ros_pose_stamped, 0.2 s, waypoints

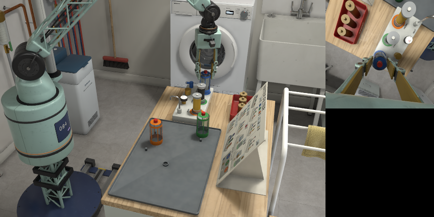R 762 426 149, 0 0 -100, -94 -34 0, 56. Base. Camera 1035 -1215 1035, -25 79 -55, 96 29 -2
pose: {position: {x: 0.7622, y: 0.4258, z: 0.1491}, orientation: {x: 0.819, y: -0.574, z: -0.001, w: 0.002}}
gripper: {position: 0.0560}
base: {forward: 0.0000, left: 0.0000, turn_left: 0.000}

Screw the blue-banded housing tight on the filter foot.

pose: {position: {x: 0.7620, y: 0.4264, z: 0.1500}, orientation: {x: 0.589, y: -0.808, z: 0.000, w: -0.005}}
gripper: {position: 0.0480}
base: {forward: 0.0000, left: -0.0006, turn_left: 0.000}
